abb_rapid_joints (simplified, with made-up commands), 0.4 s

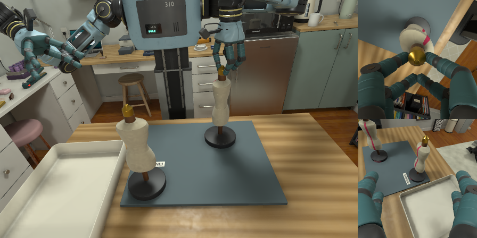R joints 26 48 8 108 -83 88 -134, 496 -255 1158, 40 75 -52, 91 -39 13, 112, tips 19 -66 131, 19 66 131, -19 66 131, -19 -66 131. L joints 90 58 -76 114 96 -103 80, 425 222 1087, 0 0 -100, -92 -40 0, 19, tips 19 17 131, 19 -18 131, -19 -6 127, -19 6 127. Torso joints 734. Base. Camera 1032 118 1322, -82 -8 -56, -4 100 -9
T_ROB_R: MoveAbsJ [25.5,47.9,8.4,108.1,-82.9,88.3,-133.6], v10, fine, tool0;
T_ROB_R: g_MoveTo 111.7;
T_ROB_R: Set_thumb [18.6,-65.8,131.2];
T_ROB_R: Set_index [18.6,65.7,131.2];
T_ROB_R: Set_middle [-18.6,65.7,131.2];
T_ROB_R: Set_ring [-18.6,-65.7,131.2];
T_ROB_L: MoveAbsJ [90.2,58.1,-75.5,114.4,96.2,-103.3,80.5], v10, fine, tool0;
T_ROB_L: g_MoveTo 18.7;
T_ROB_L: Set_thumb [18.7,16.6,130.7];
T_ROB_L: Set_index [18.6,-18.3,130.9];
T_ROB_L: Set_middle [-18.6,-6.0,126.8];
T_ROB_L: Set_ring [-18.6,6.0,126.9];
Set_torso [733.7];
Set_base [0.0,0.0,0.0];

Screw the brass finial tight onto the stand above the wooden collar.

T_ROB_R: MoveAbsJ [25.4,48.0,8.6,108.2,-82.8,88.3,-133.6], v10, fine, tool0;
T_ROB_L: MoveAbsJ [88.0,55.2,-73.2,110.0,94.2,-104.8,20.6], v50, fine, tool0;
T_ROB_L: g_MoveTo 4.2;
T_ROB_L: Set_thumb [18.6,3.9,125.9];
T_ROB_L: Set_index [18.6,1.6,122.9];
T_ROB_L: Set_middle [-18.6,0.6,123.3];
T_ROB_L: Set_ring [-18.6,-0.4,123.5];
